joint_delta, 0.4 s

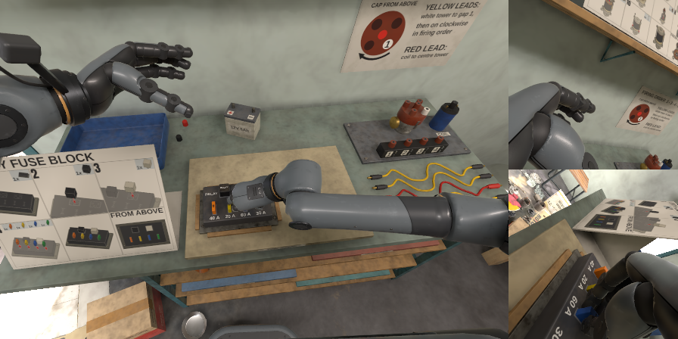R joints 41 53 -76 121 43 -32 -21, 449 10 81, 38 11 -92, -12 99 7, 2, tips 15 38 123, 24 57 124, 6 57 124, -14 43 56. L joints 8 44 12 133 -107 59 -116, 459 92 453, 16 -90 -41, -99 -13 -10, 96, tips 17 13 122, 29 -106 123, 6 -107 125, -18 -107 121. Torso joints 747. Base. Head -2 53. Camera 120 -4 673, 60 -2 -80, -4 -100 0

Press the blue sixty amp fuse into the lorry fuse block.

R513508497509523494496498t506532483i499483492m500486493r500500500 L501501502501501502502500 T499 B500500500
